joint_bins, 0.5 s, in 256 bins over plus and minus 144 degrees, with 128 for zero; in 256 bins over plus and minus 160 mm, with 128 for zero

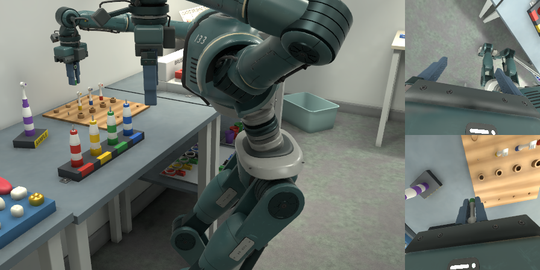R joints 88 50 -79 84 -93 99 64, 522 -306 963, 1 0 -100, -50 -87 0, 13. L joints 32 121 4 127 135 -102 34, 233 345 1138, 0 0 -100, 0 -100 0, 110. Torso joints 350. Base. Camera 199 1117 1381, -7 -91 -40, -100 8 1

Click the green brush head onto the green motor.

130 125 128 144 133 130 147 0 128 128 128 128 128 128 128 255 128 128 128 128
